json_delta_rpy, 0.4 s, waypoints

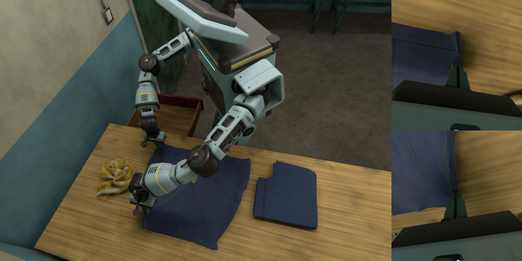R 433 24 844, 0 0 -100, 79 -61 -1, 3. L 593 349 839, 16 20 -97, 79 -61 1, 3. Base. Camera 397 770 1893, -15 -58 -80, -92 37 -10

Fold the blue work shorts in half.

{"right": {"position": {"x": -1.9, "y": 0.7, "z": 6.0}, "rotation": {"roll": 0.1, "pitch": -0.4, "yaw": 0.2}, "grip": 0.01}, "left": {"position": {"x": 0.0, "y": 0.0, "z": 4.0}, "rotation": {"roll": -0.1, "pitch": 0.0, "yaw": 0.3}, "grip": 0.02}}
